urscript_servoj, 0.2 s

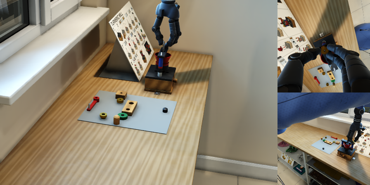R joints 115 45 -122 102 -73 14 -15, 772 -329 193, 0 0 -100, -94 35 1, 18, tips 0 -21 177, 15 19 178, -15 20 178. Torso joints 642. Base. Camera 261 1483 814, 29 -86 -42, -94 -35 6
servoj([2.0013, 0.7811, -2.1214, 1.7886, -1.2742, 0.2426, -0.2577])
rq_move(226)
set_thumb([0.000, -0.021, 0.177])
set_index([0.015, 0.019, 0.178])
set_middle([-0.015, 0.020, 0.178])
set_torso([0.642])
set_base([0.000, 0.000, 0.0000])

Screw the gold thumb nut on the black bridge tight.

servoj([2.0106, 0.7740, -2.1361, 1.7868, -1.2655, 0.2512, -0.5116])
rq_move(217)
set_thumb([0.000, -0.024, 0.176])
set_index([0.015, 0.023, 0.178])
set_middle([-0.015, 0.023, 0.178])
set_base([0.000, 0.000, 0.0001])
